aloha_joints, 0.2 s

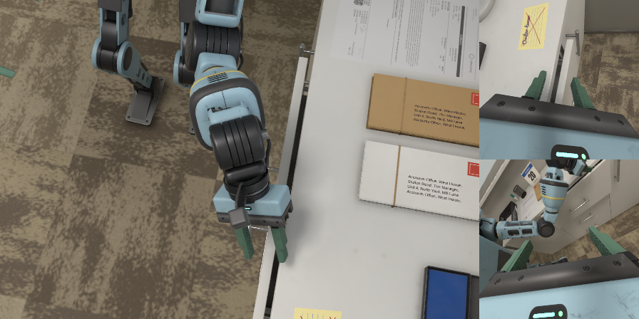R joints 87 32 -41 116 -79 75 7, 433 -21 225, -7 84 -54, 90 -19 -40, 110. L joints 63 -5 18 94 -23 -86 148, 645 397 28, 56 33 -76, 0 -92 -40, 49. Torso joints 406. Camera 841 394 945, -35 -7 -93, -19 98 0
[1.097, -0.089, 0.322, 1.647, -0.398, -1.500, 2.579, 0.45, 1.527, 0.566, -0.720, 2.019, -1.385, 1.307, 0.129, 1.00, 0.406]

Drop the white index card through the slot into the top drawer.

[1.130, -0.120, 0.295, 1.691, -0.440, -1.572, 2.576, 0.54, 1.527, 0.566, -0.720, 2.019, -1.385, 1.307, 0.129, 1.00, 0.406]
